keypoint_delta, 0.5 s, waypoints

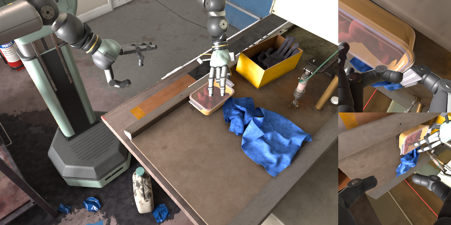R -109 586 620, 70 71 -2, 59 -57 58, 53, tips 0 -36 132, 23 103 129, 0 35 134, -23 103 129. L 211 749 713, 15 79 -60, 52 45 72, 0, tips 0 21 130, 23 -78 145, 0 3 113, -23 -78 145. Camera 789, 0 78 62, 100 0 0

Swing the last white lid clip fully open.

R500500501500500500500500500t500500500i500500500m500500500r500500500 L515508522493499489470459457t500506499i500484491m500477514r500484491
